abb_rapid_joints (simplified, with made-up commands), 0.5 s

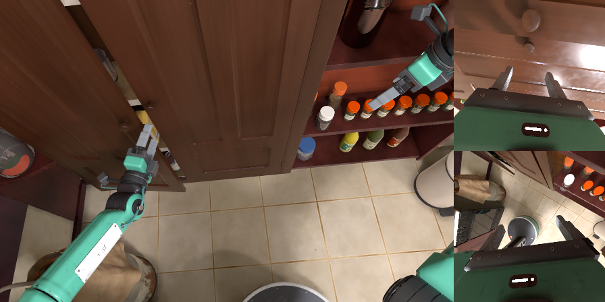R joints 153 89 -111 102 -67 109 -161, 425 -532 1287, 27 29 -92, 10 -96 -27, 110. L joints 108 19 -127 87 -47 -26 -113, 775 -60 1135, 67 -74 -9, 0 -12 99, 70. Torso joints 663. Camera 302 -37 1876, 37 -20 -91, -61 -79 -8
T_ROB_R: MoveAbsJ [152.6,89.1,-111.5,101.9,-66.9,108.9,-161.3], v10, fine, tool0;
T_ROB_R: g_MoveTo 110.0;
T_ROB_L: MoveAbsJ [107.9,18.5,-127.5,87.0,-47.1,-25.7,-113.2], v10, fine, tool0;
T_ROB_L: g_MoveTo 70.0;
Set_torso [662.6];

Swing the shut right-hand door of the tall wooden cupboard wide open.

T_ROB_R: MoveAbsJ [152.6,89.1,-111.4,102.0,-66.9,109.0,-161.2], v10, fine, tool0;
T_ROB_L: MoveAbsJ [105.3,17.6,-126.5,88.8,-32.7,-37.0,-124.1], v30, fine, tool0;
